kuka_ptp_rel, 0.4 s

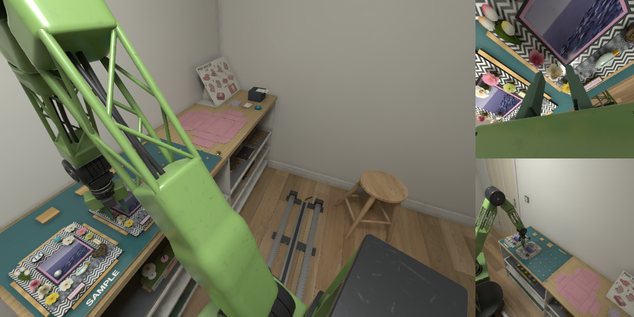R joints -9 28 133 -2 20 -155, 610 88 49, 0 -2 -100, -23 -97 2, 38. Torso joints 538. Base. Camera -2 131 671, 52 -58 -63, -74 -67 0

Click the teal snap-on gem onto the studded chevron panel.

PTP_REL {A1 0.31, A2 2.04, A3 -6.08, A4 -18.04, A5 9.36, A6 30.86}
GRIP(28.9)
